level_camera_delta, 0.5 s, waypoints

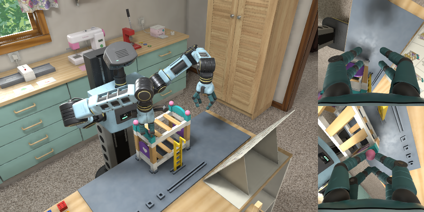R -80 661 784, -4 99 16, 19 16 -97, 17, tips 19 -17 130, 19 15 131, -19 7 131, -19 -4 131. L 202 723 1051, 0 100 0, 88 0 -48, 38, tips 18 27 131, 19 -27 131, -19 -27 131, -19 27 131. Base. Camera 923, -2 57 82, 100 4 0

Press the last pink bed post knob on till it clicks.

R500512499497500500485t500509497i500486494m500487493r500515492 L500500500500500500501t500500500i500499500m500500500r500500500 B500500500
